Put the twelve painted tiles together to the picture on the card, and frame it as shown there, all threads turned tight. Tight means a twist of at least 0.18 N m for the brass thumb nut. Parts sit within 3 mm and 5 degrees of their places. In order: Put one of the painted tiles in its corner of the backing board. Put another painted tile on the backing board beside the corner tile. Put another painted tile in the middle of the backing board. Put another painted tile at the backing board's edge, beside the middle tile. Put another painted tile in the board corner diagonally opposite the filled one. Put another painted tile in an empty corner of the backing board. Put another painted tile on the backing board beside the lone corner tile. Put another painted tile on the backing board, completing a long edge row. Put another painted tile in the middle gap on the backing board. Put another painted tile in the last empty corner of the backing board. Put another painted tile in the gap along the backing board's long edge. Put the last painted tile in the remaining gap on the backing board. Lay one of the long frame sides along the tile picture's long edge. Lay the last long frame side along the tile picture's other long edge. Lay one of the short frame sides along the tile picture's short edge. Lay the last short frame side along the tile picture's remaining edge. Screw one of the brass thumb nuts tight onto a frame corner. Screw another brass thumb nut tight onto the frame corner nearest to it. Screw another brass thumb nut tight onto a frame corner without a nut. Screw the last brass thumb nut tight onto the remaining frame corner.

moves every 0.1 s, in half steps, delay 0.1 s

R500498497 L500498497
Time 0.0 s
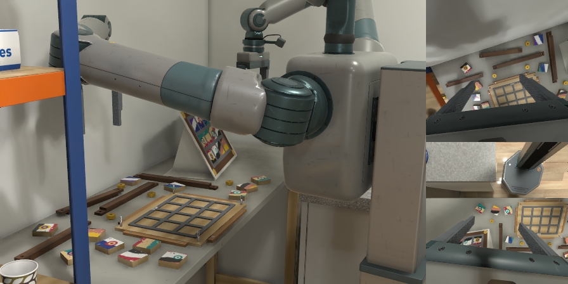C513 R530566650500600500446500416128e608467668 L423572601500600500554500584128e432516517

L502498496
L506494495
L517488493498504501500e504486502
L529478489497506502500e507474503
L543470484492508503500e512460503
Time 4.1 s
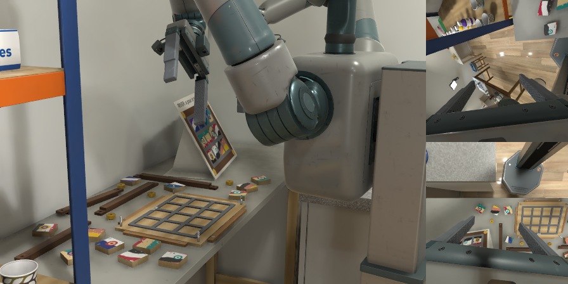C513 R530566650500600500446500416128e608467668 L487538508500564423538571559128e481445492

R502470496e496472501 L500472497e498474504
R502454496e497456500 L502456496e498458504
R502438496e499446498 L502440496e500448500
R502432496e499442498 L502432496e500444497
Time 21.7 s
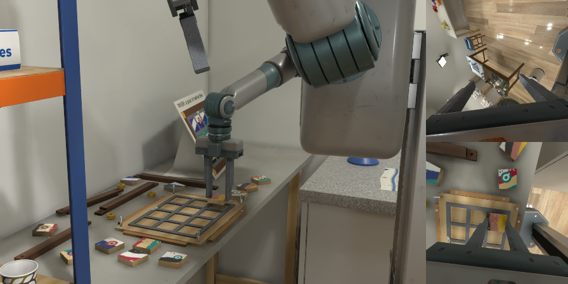C513 R505623608500600499591500459049e567526658 L493505443523564426519571567128e492411425

hold
hold
R501498497
hold
hold
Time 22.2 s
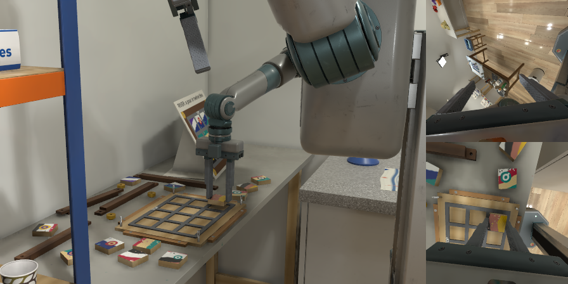C513 R505624607500600499591500459049e567526658 L493505443523564426519571567128e492411425

hold
R501502496
R502508493502502499500
R502514493
R501516496
R501516497
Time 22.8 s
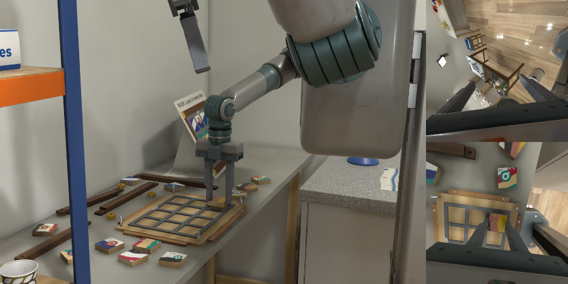C513 R505625607500600500591500459049e566527657 L493505443523564426519571567128e492411425

R501512497
R501508497
hold
hold
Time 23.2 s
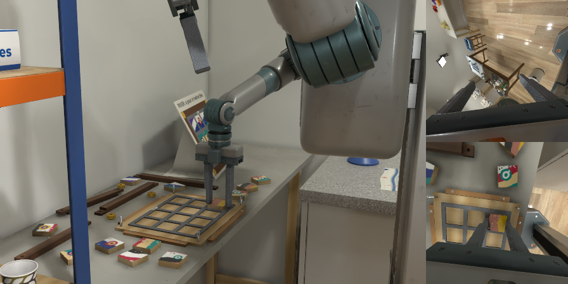C513 R505628607500600500591500459049e565528657 L493505443523564426519571567128e492411425

hold
R501498497
hold
hold
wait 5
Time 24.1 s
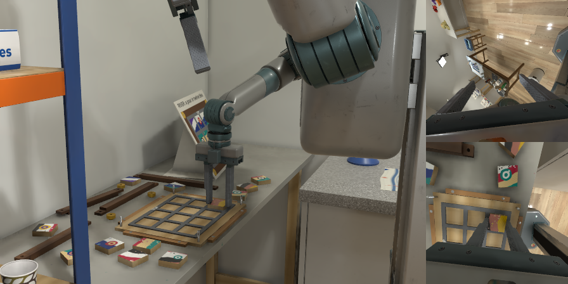C513 R505628607500600500591500458049e565528657 L493505443523564426519571567128e492411425

R501498497500500500510
R501498497500500500503
hold
R501484497
R502460499
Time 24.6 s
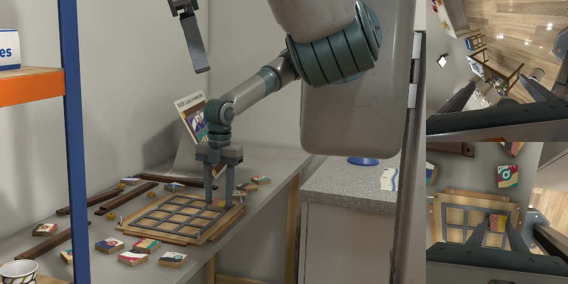C513 R505628607500600500591500458052e565528657 L493505443523564426519571567128e492411425

R515446525500508500500
R534444563500520500500
R553456602500532500500
R567472630500538500512
